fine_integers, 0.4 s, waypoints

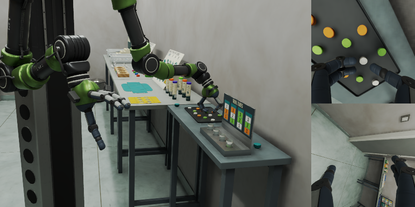R 428 -273 230, 83 -13 -54, 53 -8 84, 126, tips 0 -75 146, 12 74 147, -12 74 147. L 350 660 24, 7 0 -100, 100 -2 7, 27, tips 0 23 130, 12 -21 131, -12 -21 131. Base. Camera 894 -847 484, -49 83 -26, 86 51 3
42828,-27330,22992,17100,14706,8025,12610,0,-7487,14558,1152,7368,14672,-1151,7368,14672,34975,66008,2375,22076,21657,741,2668,0,2253,12975,1152,-2144,13077,-1151,-2106,13072,0,0,0

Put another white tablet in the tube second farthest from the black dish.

42828,-27387,22980,17140,14666,8026,12610,0,-7483,14560,1152,7361,14675,-1151,7360,14675,35032,66111,800,21973,21782,778,1239,0,1482,12959,1151,-1394,13075,-1152,-1355,13069,-3,16,0
